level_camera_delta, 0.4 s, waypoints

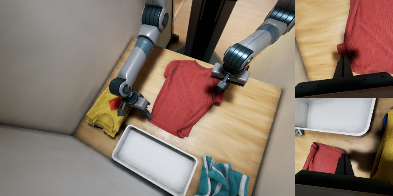R -91 790 174, 34 90 -26, -82 42 38, 2. L 272 735 284, 11 99 -6, -88 12 45, 3. Camera 812, -12 94 33, 99 12 0

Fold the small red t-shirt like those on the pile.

R500500500500500500498 L455485528496500491499
